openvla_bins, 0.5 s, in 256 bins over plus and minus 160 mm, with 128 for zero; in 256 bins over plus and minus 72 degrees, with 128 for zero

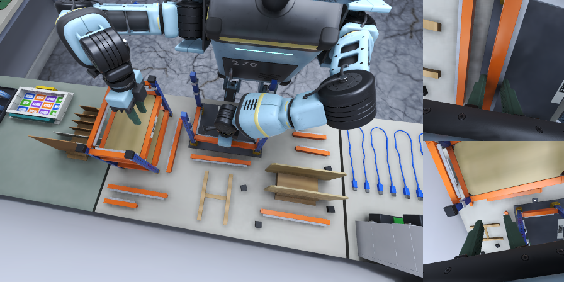R -216 -78 577, 1 53 85, 17 -84 52, 36. L 58 0 803, 4 34 94, 16 -93 33, 25. Base. Camera 834, -5 -34 -94

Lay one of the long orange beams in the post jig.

128 128 128 128 128 128 83 128 127 124 128 128 128 0 128 128 128
